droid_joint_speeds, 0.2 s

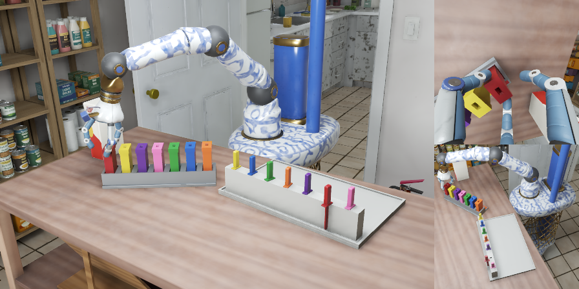R joints 1 44 -27 61 10 67 95, 655 -194 1089, 14 -21 -97, -45 -88 13, 59, tips 0 -39 147, 30 17 146, -34 21 146. Torso joints 580. Base. Camera 1478 846 1611, -74 -55 -38, -59 81 -4

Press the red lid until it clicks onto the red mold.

[0.00, 0.00, 0.00, 0.00, 0.00, 0.00, 0.00, 0.49, 0.000, -0.019, 0.000, 0.034, 0.017, 0.000, -0.014, 0.008, 0.000, 0.000, 0.000, 0.000, 0.00]
